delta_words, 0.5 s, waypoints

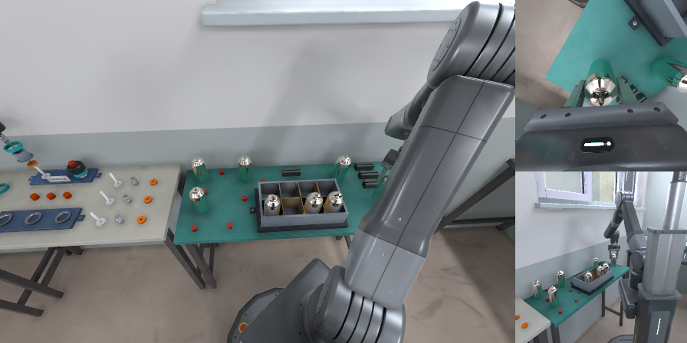R 463 616 480, 0 100 0, -75 0 66, 55. Base. Camera 745, 0 75 66, 100 0 0

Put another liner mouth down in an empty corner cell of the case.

R left 143 up 52 away 14 tipaway 0 close 6 B500500500
